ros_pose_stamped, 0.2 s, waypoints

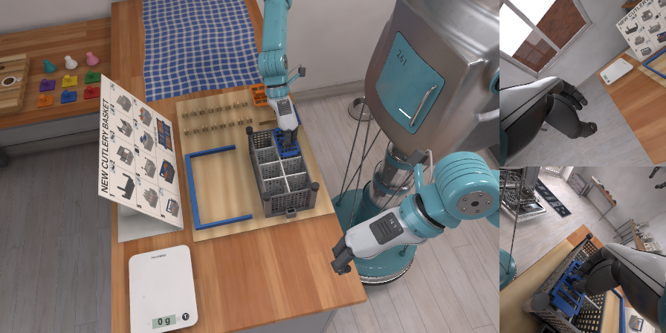R 410 -73 139, 1 -2 -100, 10 99 -2, 6, tips 16 36 125, 22 57 125, 4 56 126. L 480 390 393, 0 0 -100, -100 1 0, 40, tips 15 -19 124, 21 -74 125, 4 -74 125. Base. Camera 706 564 1027, -15 -54 -83, -94 34 -5
right_pose: {position: {x: 0.4098, y: -0.0731, z: 0.1390}, orientation: {x: 0.051, y: 0.999, z: -0.010, w: 0.004}}
right_gripper: {position: 0.0059}
right_thumb: {thumb_x: 0.0156, thumb_y: 0.0357, thumb_z: 0.1250}
right_index: {index_x: 0.0216, index_y: 0.0568, index_z: 0.1253}
right_middle: {middle_x: 0.0044, middle_y: 0.0564, middle_z: 0.1262}
left_pose: {position: {x: 0.4797, y: 0.3904, z: 0.3930}, orientation: {x: 0.704, y: -0.710, z: 0.001, w: 0.001}}
left_gripper: {position: 0.0400}
left_thumb: {thumb_x: 0.0148, thumb_y: -0.0191, thumb_z: 0.1242}
left_index: {index_x: 0.0210, index_y: -0.0739, index_z: 0.1252}
left_middle: {middle_x: 0.0042, middle_y: -0.0743, middle_z: 0.1254}
base: {forward: 0.0000, left: 0.0000, turn_left: 0.000}

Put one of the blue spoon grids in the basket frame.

right_pose: {position: {x: 0.4090, y: -0.0725, z: 0.1339}, orientation: {x: 0.051, y: 0.999, z: -0.010, w: 0.004}}
right_gripper: {position: 0.0000}
right_thumb: {thumb_x: 0.0159, thumb_y: 0.0527, thumb_z: 0.1190}
right_index: {index_x: 0.0204, index_y: 0.0476, index_z: 0.1220}
right_middle: {middle_x: 0.0043, middle_y: 0.0499, middle_z: 0.1233}
left_pose: {position: {x: 0.4796, y: 0.3904, z: 0.3930}, orientation: {x: 0.704, y: -0.710, z: 0.001, w: 0.001}}
left_gripper: {position: 0.0399}
left_thumb: {thumb_x: 0.0146, thumb_y: -0.0188, thumb_z: 0.1240}
left_index: {index_x: 0.0210, index_y: -0.0741, index_z: 0.1252}
left_middle: {middle_x: 0.0043, middle_y: -0.0745, middle_z: 0.1249}
